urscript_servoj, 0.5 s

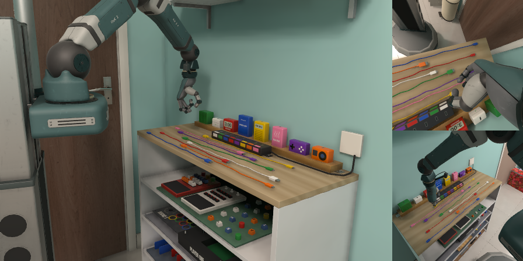R joints -37 45 84 52 -97, 521 301 123, 41 -44 -80, -57 57 -60, 10, tips 17 29 106, 18 65 107, 6 43 74. Torso joints 712. Base. Camera 89 -1000 376, 31 92 -24, 95 -32 1
servoj([-0.6420, 0.7779, 1.4722, 0.9106, -1.6999])
rq_move(228)
set_thumb([0.017, 0.029, 0.106])
set_index([0.018, 0.065, 0.107])
set_middle([0.006, 0.043, 0.074])
set_torso([0.712])
set_base([0.000, 0.000, 0.0000])

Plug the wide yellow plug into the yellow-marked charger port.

servoj([-0.6459, 0.8740, 1.3170, 1.0993, -2.0491])
set_thumb([0.017, 0.029, 0.107])
set_index([0.017, 0.065, 0.108])
set_middle([0.006, 0.043, 0.075])
set_base([0.000, 0.000, 0.0003])
